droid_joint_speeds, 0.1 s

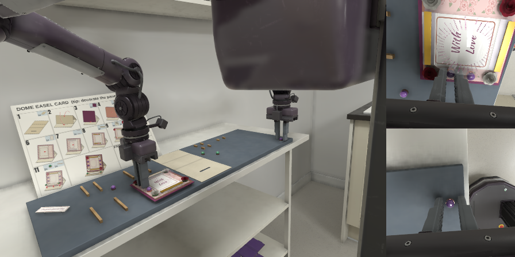R joints 94 88 -124 104 -60 -7 13, 339 -463 932, 0 0 -100, -100 0 0, 21. L joints 85 36 -112 106 -67 -11 70, 408 133 943, 1 0 -100, -100 -1 -1, 11. Torso joints 866. Base. Camera -128 386 1221, 75 -62 -24, -65 -75 -8

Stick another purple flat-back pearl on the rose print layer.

[0.00, 0.00, 0.00, 0.00, 0.00, 0.00, 0.00, 0.81, 0.00, 0.00, 0.00, 0.00, 0.00, 0.00, 0.00, 0.92, 0.000, 0.000, 0.000, 0.00]
